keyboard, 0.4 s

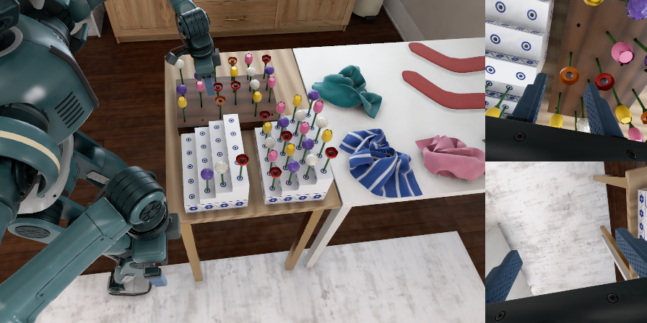R -130 627 223, 0 100 0, -12 0 99, 110. L -71 733 763, 14 99 1, -13 1 99, 45. Base. Camera 945, 3 83 56, 100 -3 0

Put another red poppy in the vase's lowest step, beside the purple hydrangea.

L> d15 f20 w63
